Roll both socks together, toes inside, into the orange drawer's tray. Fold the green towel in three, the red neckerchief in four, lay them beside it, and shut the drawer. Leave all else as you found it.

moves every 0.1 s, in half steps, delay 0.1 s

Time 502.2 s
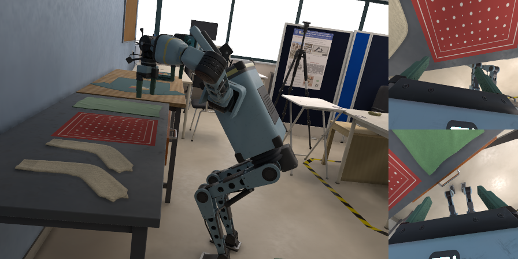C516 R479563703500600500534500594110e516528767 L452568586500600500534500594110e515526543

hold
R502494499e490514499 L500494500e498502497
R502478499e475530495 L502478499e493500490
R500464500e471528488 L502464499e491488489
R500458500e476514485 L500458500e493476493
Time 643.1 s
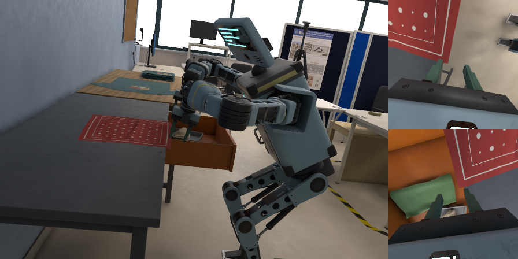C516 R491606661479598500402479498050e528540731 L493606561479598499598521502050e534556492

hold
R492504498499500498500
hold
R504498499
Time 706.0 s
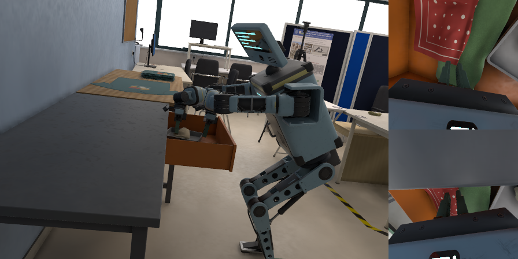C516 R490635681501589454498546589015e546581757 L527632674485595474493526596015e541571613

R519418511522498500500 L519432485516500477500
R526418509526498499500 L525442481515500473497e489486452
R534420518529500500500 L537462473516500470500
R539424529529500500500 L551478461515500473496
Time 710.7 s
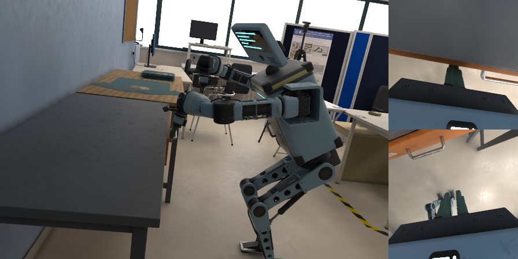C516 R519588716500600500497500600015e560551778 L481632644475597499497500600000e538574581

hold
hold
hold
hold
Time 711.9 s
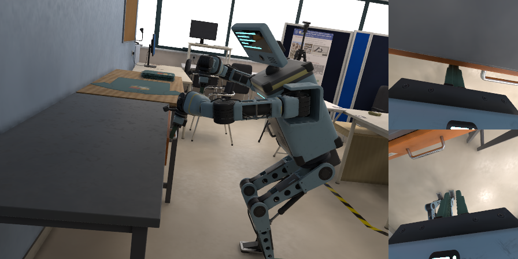C516 R519588716500600500497500600015e560551778 L481632644474597499497500600000e538574581

hold
hold
hold
hold
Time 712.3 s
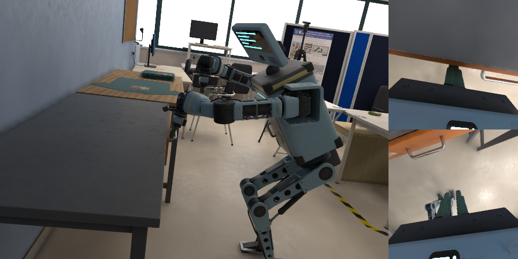C516 R519588716500600500497500600015e560551778 L481632644476597499497500600000e538574582

hold
L524490493500500500500e500490478
L562478485500500493510e505486453
L588468473501500487500e508486440
L590458461501500487515e512484432
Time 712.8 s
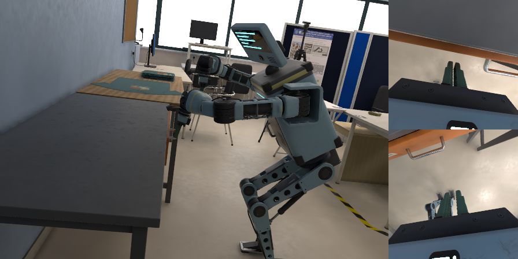C516 R519588716500600500497500600015e560551778 L489629642479598499497500600010e539572577

R500500500 L586450452500500486500e515480432
L577446446498500487510
L570444439498500487500
L564442433499500488510
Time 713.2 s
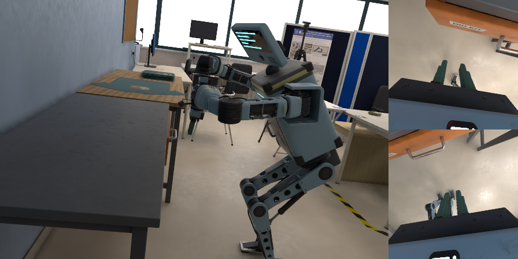C516 R519588716500600500497500600015e560551778 L507618632487599500497500600030e542568562

L556440429499500488500
L548438424499500488510
L537436422499500488500e535464438
L531434421499500491510
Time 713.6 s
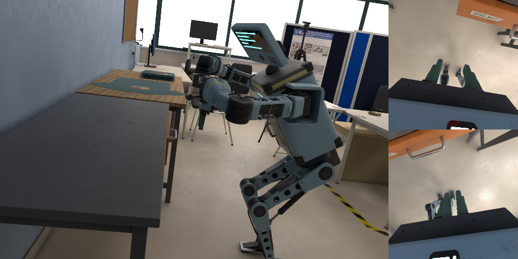C516 R519588716500600500497500600015e560551778 L518604616495600500497499600050e548563548

L523434419499500491500
L516440424
L508462451
hold
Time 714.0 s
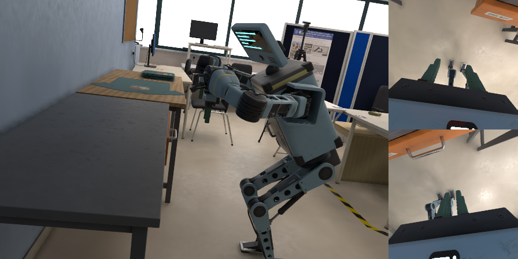C516 R519588716500600500497500600015e560551778 L522591600499600501497499600060e557556535

hold
L500502500499500498500
L502500499
hold
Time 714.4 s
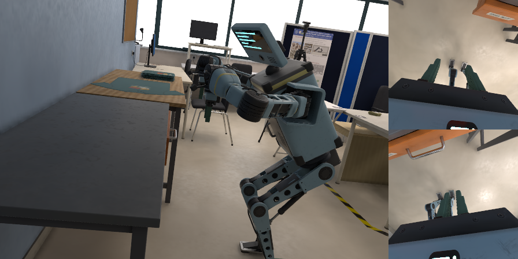C516 R519588716500600500497500600015e560551778 L522590599500600500497500600060e558556534

hold
hold
hold
hold
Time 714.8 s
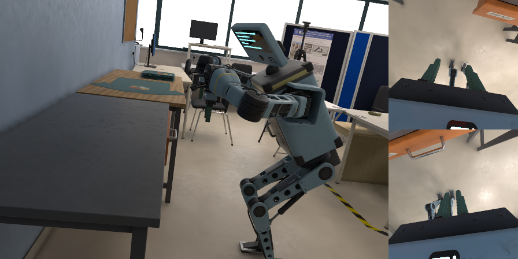C516 R519588716500600500497500600015e560551778 L522590599500600500497500600060e558556534

hold
hold
hold
hold
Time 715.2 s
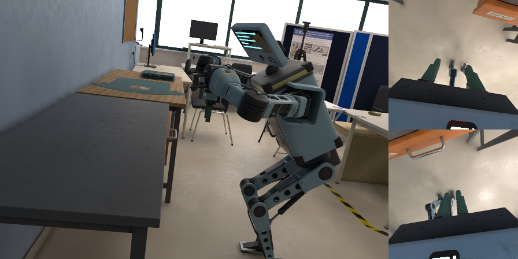C516 R519588716500600500497500600015e560551778 L522590599500600500497500600060e558556534

done
